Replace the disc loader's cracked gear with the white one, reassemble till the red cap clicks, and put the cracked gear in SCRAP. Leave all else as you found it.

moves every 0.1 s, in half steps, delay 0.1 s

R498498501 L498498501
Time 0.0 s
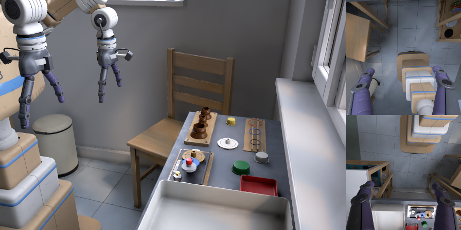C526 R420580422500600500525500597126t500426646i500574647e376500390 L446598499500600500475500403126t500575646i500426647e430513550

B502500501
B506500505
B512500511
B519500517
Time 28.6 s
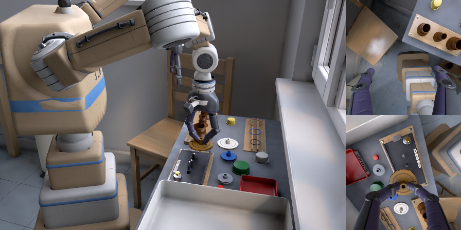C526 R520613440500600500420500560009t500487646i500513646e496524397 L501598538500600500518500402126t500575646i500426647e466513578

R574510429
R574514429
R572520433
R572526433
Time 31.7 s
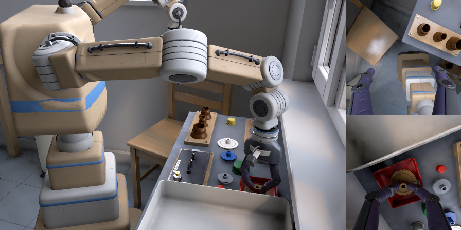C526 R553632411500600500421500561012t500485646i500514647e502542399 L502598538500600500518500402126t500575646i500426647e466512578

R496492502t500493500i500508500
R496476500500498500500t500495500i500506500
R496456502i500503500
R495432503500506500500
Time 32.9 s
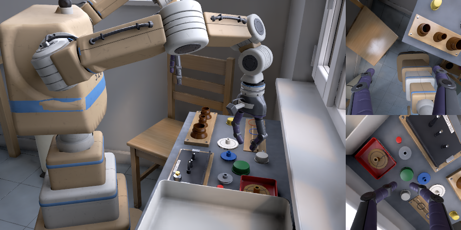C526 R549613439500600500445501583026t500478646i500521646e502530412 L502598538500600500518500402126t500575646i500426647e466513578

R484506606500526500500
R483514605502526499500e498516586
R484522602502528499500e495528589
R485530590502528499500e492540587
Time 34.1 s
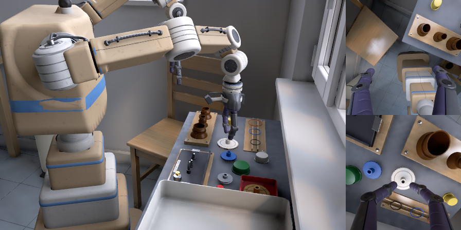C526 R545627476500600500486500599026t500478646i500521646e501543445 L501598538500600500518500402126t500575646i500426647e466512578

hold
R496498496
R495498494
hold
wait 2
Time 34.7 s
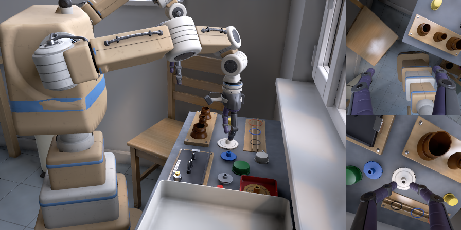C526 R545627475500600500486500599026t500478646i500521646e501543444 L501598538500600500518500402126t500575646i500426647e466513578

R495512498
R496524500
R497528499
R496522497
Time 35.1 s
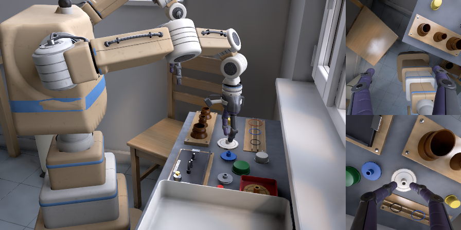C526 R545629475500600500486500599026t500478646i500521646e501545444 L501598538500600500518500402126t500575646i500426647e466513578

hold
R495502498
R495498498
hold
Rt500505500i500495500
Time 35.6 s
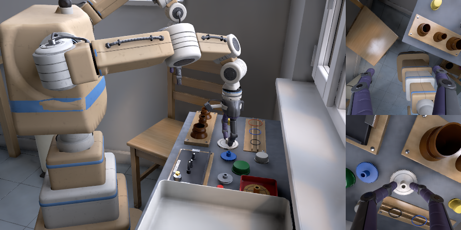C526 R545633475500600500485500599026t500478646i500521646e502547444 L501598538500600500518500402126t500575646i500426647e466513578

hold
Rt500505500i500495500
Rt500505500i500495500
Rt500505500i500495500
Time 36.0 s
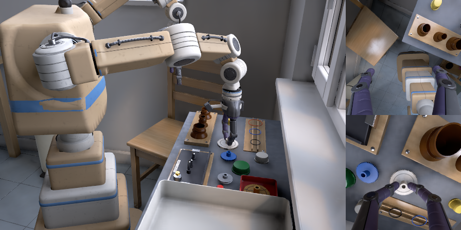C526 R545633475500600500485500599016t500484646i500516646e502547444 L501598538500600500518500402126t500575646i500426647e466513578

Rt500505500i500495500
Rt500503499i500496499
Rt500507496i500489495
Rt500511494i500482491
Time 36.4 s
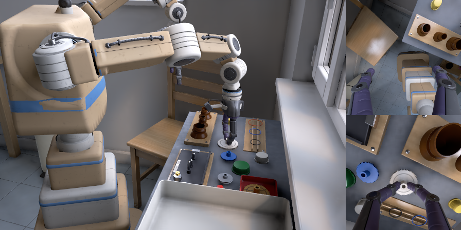C526 R545633475500600500485500599011t500486646i500514647e502547444 L501598538500600500518500402126t500575646i500426647e466513578

Rt500512494i500481491
R495494498500498500500t500513495
R495482498500488500500
R494466496500476500500
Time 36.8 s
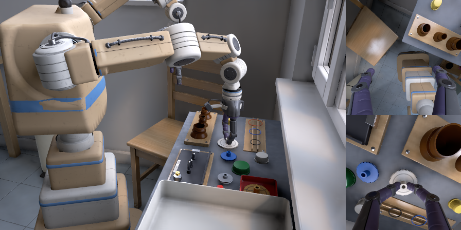C526 R545632475500600500484500599009t500487646i500513646e502547444 L501598538500600500518500402126t500575646i500426647e466513578

R488444490500470500500
R480432483500470500500
R464428469500470500500
R450434453501470502500e497428423
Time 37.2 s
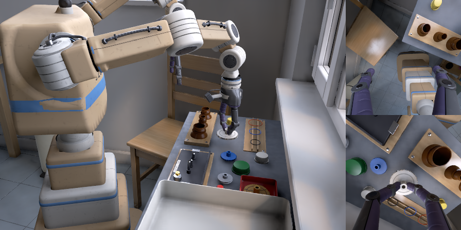C526 R542621473501600500464501593009t500487646i500513646e502538440 L501598538500600500518500402126t500575646i500426647e466513578

R437448440501468502500e494436407
R426468432499468503500e490454404
R424486428499468503500e490476404
R425498430499470503500e488486412
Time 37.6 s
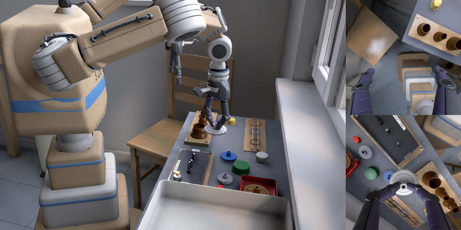C526 R529612461501600500444500583009t500487646i500513646e501526420 L501598538500600500518500402126t500575646i500426647e466513578

R430508436499470503500
R438512444499468503500
R452514457499468503500
R468512471500472500500
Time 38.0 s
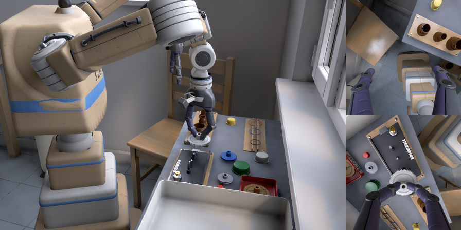C526 R516614449500600500427500568009t500487646i500513646e498524403 L501598538500600500518500402126t500575646i500426647e466513578

R481506485500482500500
hold
hold
R498498501498500501500
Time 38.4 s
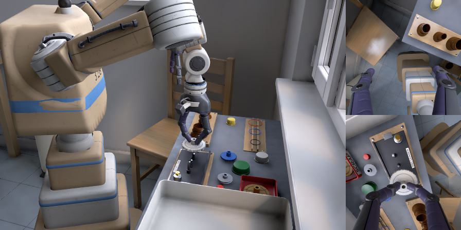C526 R513616446500600500420500560009t500487646i500513646e497525398 L502598538500600500518500402126t500575646i500426647e466513578

hold
hold
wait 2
R499496503
R500496504
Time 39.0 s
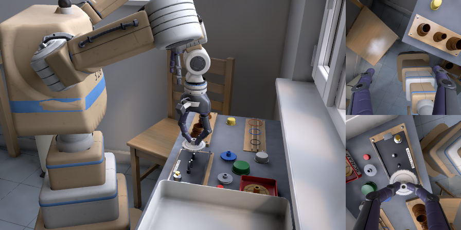C526 R514616446500600500420500560009t500487646i500513646e497525399 L501598538500600500518500402126t500575646i500426647e466513578

hold
hold
hold
R497510499
R496520500
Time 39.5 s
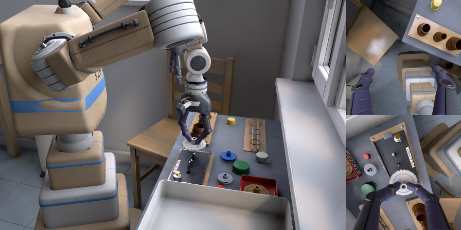C526 R514616446500600500420500560009t500487646i500513646e497524400 L501598538500600500518500402126t500575646i500426647e466513578

R496524502
R498520501
R498520501
R498522501
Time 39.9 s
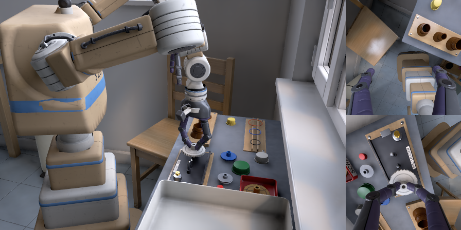C526 R514621446500600500420500560009t500487646i500513646e498527400 L502598538500600500518500402126t500575646i500426647e466513578

R498520501
R496516500
R498512501
R498510501
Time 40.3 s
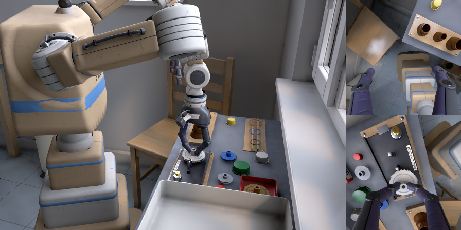C526 R514625446500600500420500560009t500487646i500513646e500531400 L502598538500600500518500402126t500575646i500426647e466513578

hold
hold
R497498499
hold
hold
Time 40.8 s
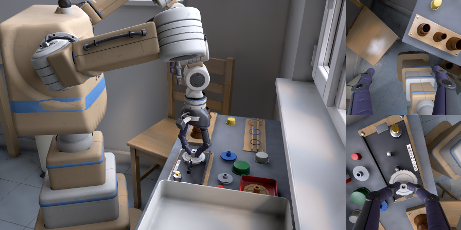C526 R514627446500600500420500560009t500487646i500513646e500532401 L501598538500600500518500402126t500575646i500426647e466513578

hold
Rt500506498i500491497
R498498501500498500500t500501500i500499500
R498498501500496500500t500498500i500502500
Rt500496500i500504500
R496498502500498500500t500493500i500506500
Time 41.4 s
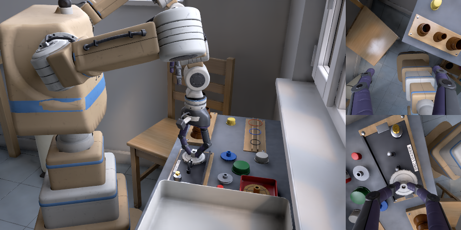C526 R514627446500600500419500559012t500486646i500515647e500532401 L501598538500600500518500402126t500575646i500426647e466513578

R496492502t500494500i500506500
R498476501500502500500i500503500
R501460502e491472500
R519450506500494500500
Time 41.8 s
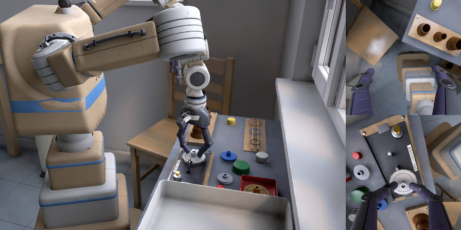C526 R514625446500600500419500558025t500479646i500521646e500531400 L502598538500600500518500402126t500575646i500426647e466513578

R543452514500482500500
R572474522500474500500
R588502528499472498500
R592522528499472498500
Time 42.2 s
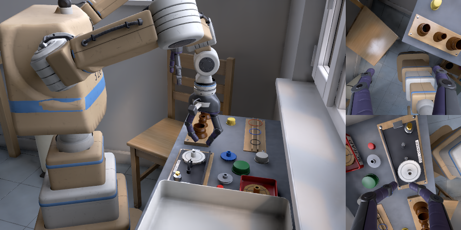C526 R522617449500600500413500550025t500479646i500521646e499526405 L501598538500600500518500402126t500575646i500426647e466513578

R580532525499472498500
R561534519501472497500
R539528512501474497500
R519516506501484497500
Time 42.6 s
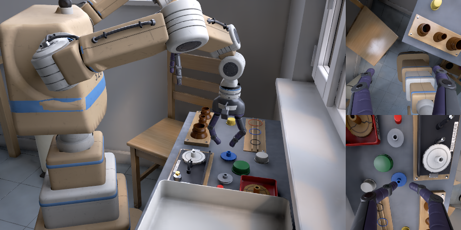C526 R539623454499600500405499532025t500479646i500521646e503531418 L502598538500600500518500402126t500575646i500426647e466513578

hold
hold
R497498499
R497500499
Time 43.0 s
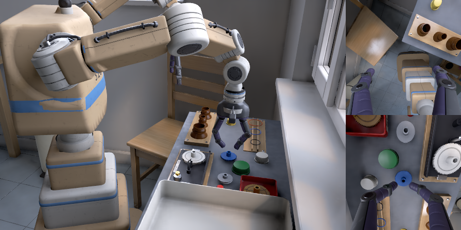C526 R542625455500600500403500525025t500479646i500521646e503533421 L501598538500600500518500402126t500575646i500426647e466513578

R496512497
R496524497
R496528497
R497522499
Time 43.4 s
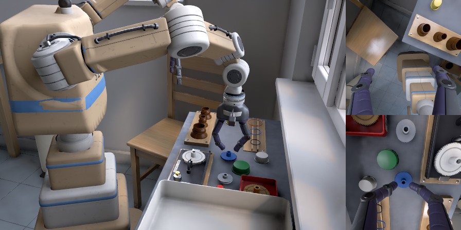C526 R542628454500600500403500525025t500479646i500521646e504535420 L501598538500600500518500402126t500575646i500426647e466513578

R497512499
hold
hold
R496496502
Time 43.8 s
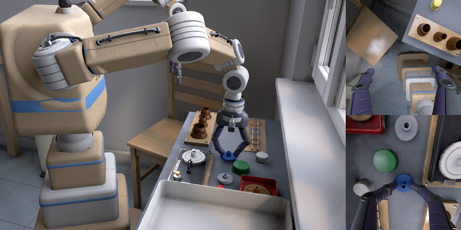C526 R542632454500600500403500525025t500479646i500521646e504537421 L501598538500600500518500402126t500575646i500426647e466513578

Rt500505500i500495500
hold
Rt500505500i500495500
Rt500505500i500495500
Rt500505500i500495500
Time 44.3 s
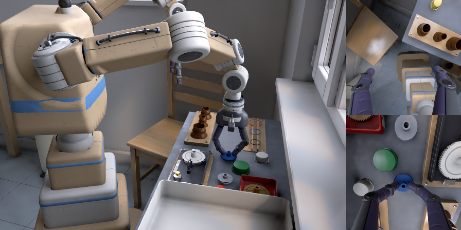C526 R542632454500600500403500525016t500484646i500516647e504537421 L502598538500600500518500402126t500575646i500426647e466513578

Rt500505500i500495500
Rt500502499i500496499
Rt500507497i500489495
Rt500511494i500482491
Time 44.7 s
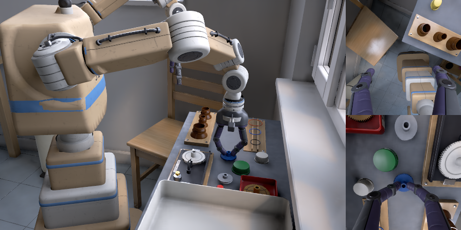C526 R542631454500600500403500525010t500487647i500514647e504537421 L501598538500600500518500402126t500575646i500426647e466513578

Rt500513494i500481491
R497494499t500513494
R497480499500506500500
R495462498500514500500
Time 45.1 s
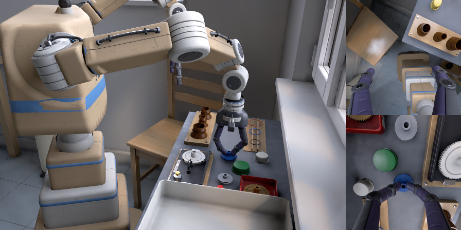C526 R542631454500600500403500525007t500488646i500512646e504537421 L502598538500600500518500402126t500575646i500426647e466513578

R488442495500518500500
R476426487500518500500
R454424474500520500500
R434436461498518501500
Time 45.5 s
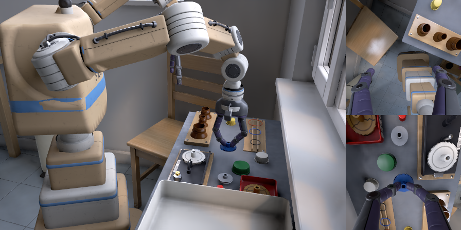C526 R540621453501600500407500535007t500488646i500512646e502530417 L502598538500600500518500402126t500575646i500426647e466513578

R419456453498518501500
R410476449499518503500
R412496450501518502500e475494428
R421508454501518502500
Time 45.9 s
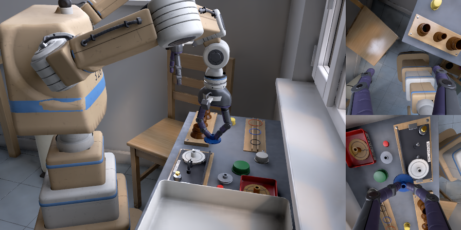C526 R525611444501600500412501547007t500488646i500512646e497524401 L501598538500600500518500402126t500575646i500426647e466513578

R438512466499518503500
R458512478499518503500
R477508489
hold
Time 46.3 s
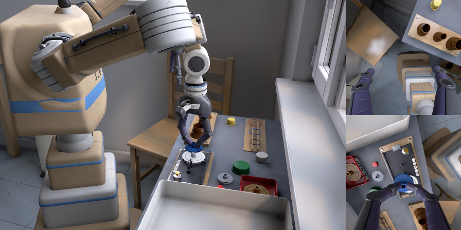C526 R512614437501600500419501558007t500488646i500512646e493525390 L501598538500600500518500402126t500575646i500426647e466513578

hold
hold
R496500502
R496506502
R496514502
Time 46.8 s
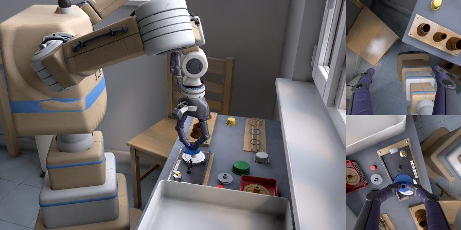C526 R511615436500600500420500560007t500488646i500512646e493525389 L502598538500600500518500402126t500575646i500426647e466513578

R498520501
R498524501
R498528501
R496526502
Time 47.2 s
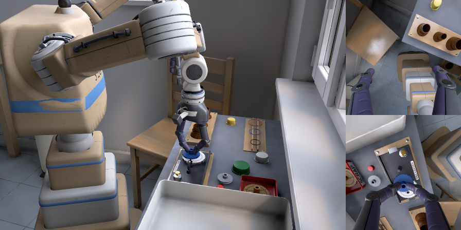C526 R511619436500600500420500560007t500488646i500512646e495528390 L502598538500600500518500402126t500575646i500426647e466513578

R498522501
R498518501
R498514501
hold
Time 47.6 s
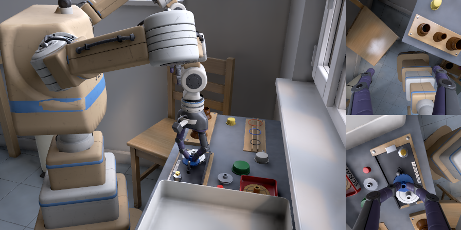C526 R511624436500600500420500560007t500488646i500512646e496532390 L501598538500600500518500402126t500575646i500426647e466513578

hold
hold
R498498501500502500500t500506497i500490496
R498498501500504500500t500501500i500499500
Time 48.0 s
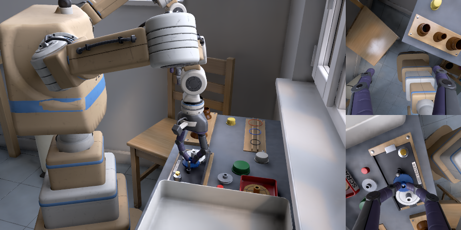C526 R511625436500600500420500560007t500488646i500512646e496532391 L501598538500600500518500402126t500575646i500426647e466513578

R498498501500504500500t500498500i500502500
Rt500496500i500504500
R496496500500502500500t500489500i500510500
R496492500t500476500i500524500
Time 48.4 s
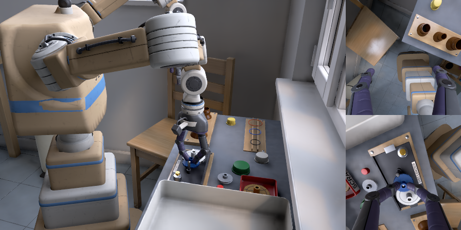C526 R511626436500600500421500561012t500485646i500514646e496532390 L501598538500600500518500402126t500575646i500426647e466513578

R498484501500498500500t500480500i500519500
R500476500t500490500i500511500
R504468498500510500500t500499500
R512464496500526500500
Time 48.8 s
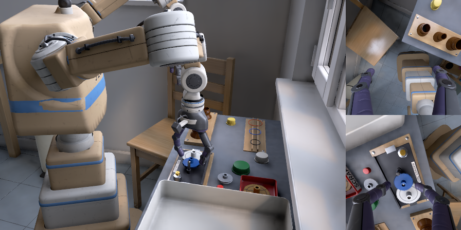C526 R511623436500600500421500561054t500464646i500534647e496531390 L502598538500600500518500402126t500575646i500426647e466513578

R530474488500536500500
R544490480500536500500
R550504480498536501500e506504508
R552510479497536499500
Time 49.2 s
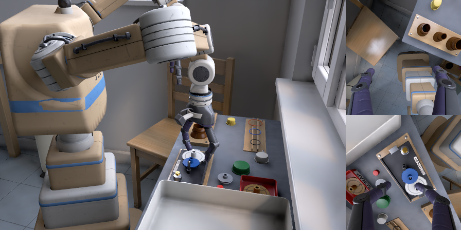C526 R517619434500600501436499577053t500464646i500535647e495530389 L501598538500600500518500402126t500575646i500426647e466513578

R550516480499536498500
R546520480499536498500
R540524482499536498500
R535526485499536498500
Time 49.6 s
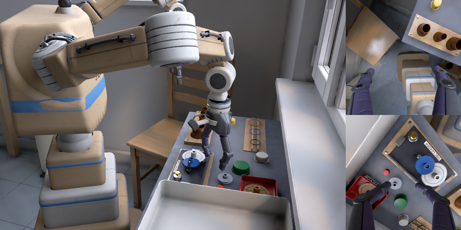C526 R528622429499600500458500591053t500464646i500535647e497532391 L502598538500600500518500402126t500575646i500426647e466513578

R524524490501536497500
R515518495501532497500
R505508497499520498500
hold
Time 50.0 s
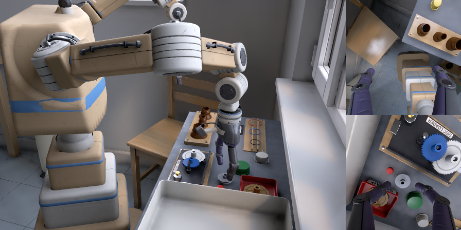C526 R534628427500600500482500598053t500464646i500535647e498537392 L502598538500600500518500402126t500575646i500426647e466513578

R496496502500502500500
hold
R498496501
hold
R498498501
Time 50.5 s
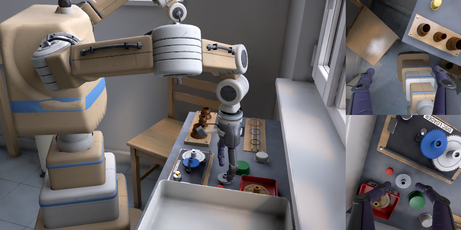C526 R534628426500600500486500599053t500464646i500535647e498537392 L502598538500600500518500402126t500575646i500426647e466513578

R498510501
R498524501
R498526501
R498520501
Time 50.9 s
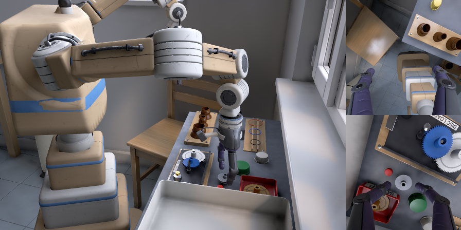C526 R535632426500600500486500599053t500464646i500535647e499539392 L502598538500600500518500402126t500575646i500426647e466513578

R498510501
hold
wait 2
Rt500505500i500495500
hold
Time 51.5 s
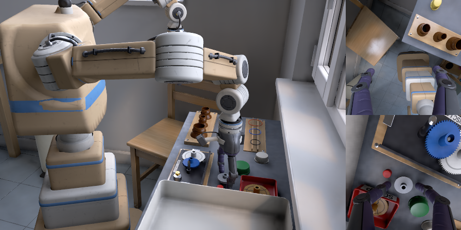C526 R535634426500600500486500599053t500464646i500535647e499541393 L502598538500600500518500402126t500575646i500426647e466512578

Rt500505500i500495500
Rt500505500i500495500
Rt500505500i500495500
Rt500505500i500495500
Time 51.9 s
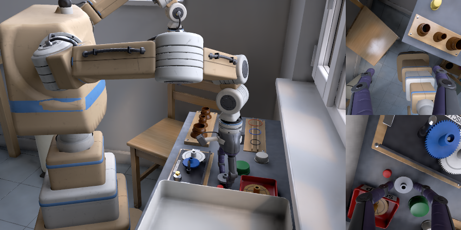C526 R535634426500600500486500599042t500471646i500529647e499541393 L502598538500600500518500402126t500575646i500426647e466513578

Rt500503499i500496499
Rt500507498i500488497
Rt500512496i500481494
Rt500513496i500480493
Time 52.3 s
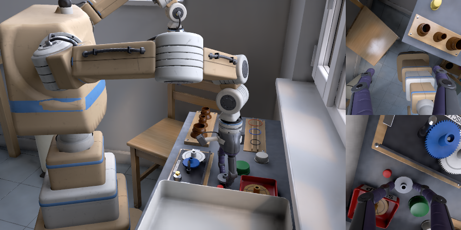C526 R535634426500600500486500599037t500473646i500527647e499541393 L502598538500600500518500402126t500575646i500426647e466513578

R496490502500492500500t500514496i500479494
R496478502500478500500i500480494
R494458501500468500500e496470504
R489442501500464500500e490456503
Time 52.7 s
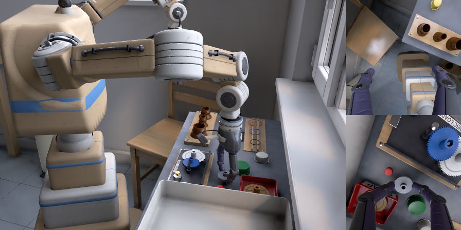C526 R535632426500600500476500597036t500474646i500526646e499540392 L502598538500600500518500402126t500575646i500426647e466513578

R479430504499464498500e487458496
R464426504500464500500e480456487
R445436505500464500500e477462480
R425454506498464501500
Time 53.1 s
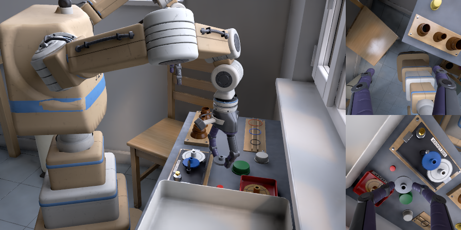C526 R530618427501600500452500588036t500474646i500526646e496530390 L502598538500600500518500402126t500575646i500426647e466512578

R419476509498462501500
R424498509499464503500
R436510507501464502500
R452514506501464502500
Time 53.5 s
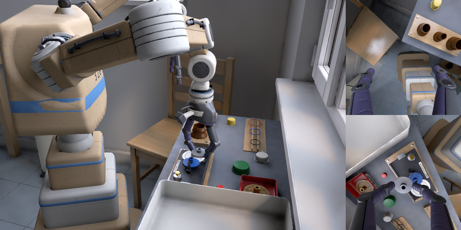C526 R514615428501600500431501572036t500474646i500526646e491527384 L501598538500600500518500402126t500575646i500426647e466513578

R470510504501472502500
R486502503
hold
hold
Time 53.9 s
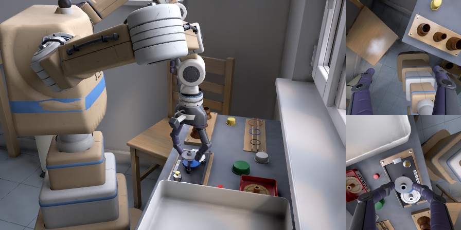C526 R509617429500600500420500560036t500474646i500526646e490528382 L502598538500600500518500402126t500575646i500426647e466513578

hold
R499502503
R499506503
R498512501
R496516502
